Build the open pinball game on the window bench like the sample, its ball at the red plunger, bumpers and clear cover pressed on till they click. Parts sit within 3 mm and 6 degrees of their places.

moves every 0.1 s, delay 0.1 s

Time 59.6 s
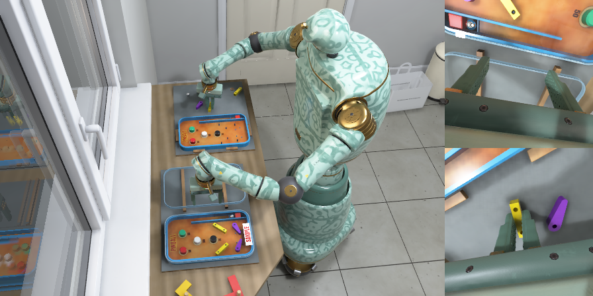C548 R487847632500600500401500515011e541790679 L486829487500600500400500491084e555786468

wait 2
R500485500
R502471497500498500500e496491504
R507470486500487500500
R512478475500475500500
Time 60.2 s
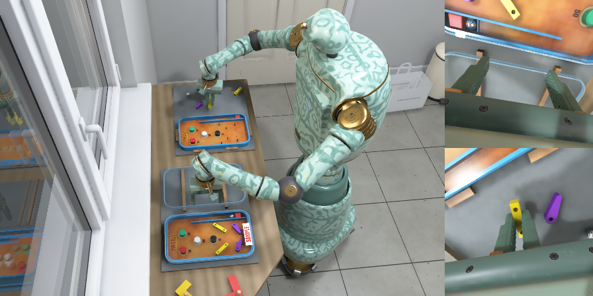C548 R488839631500600500401500512011e541788680 L486829487500600500400500491084e555786468

R514489469500469500500
R515497468500467500500
R515500469500467500500
R515501469500468500500
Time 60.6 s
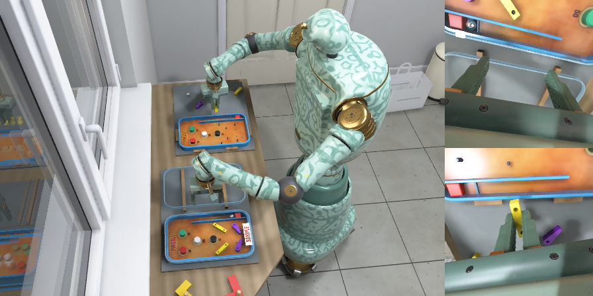C548 R493835617500600500406500466011e537789676 L486829487500600500400500491084e555786468

R514504469499468500500e495515480
R514506469499469500500e496517478
R513508472500474500500e497515479
R511509476500479500500
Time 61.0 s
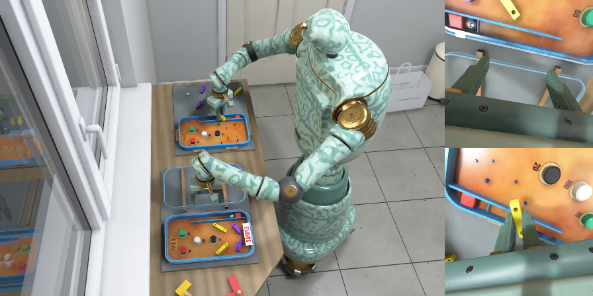C548 R499837604500600500431500428011e534795668 L486829487500600500400500491084e555786468

R507506486500488500500
hold
hold
hold
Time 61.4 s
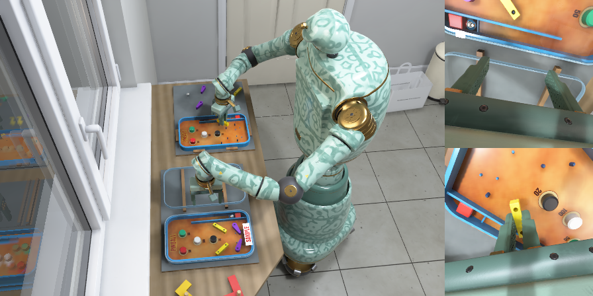C548 R501839599500600500442500418011e533798663 L486829487500600500400500491084e555786468

R500504501500500500500
R500508501
R500509501
R501507500
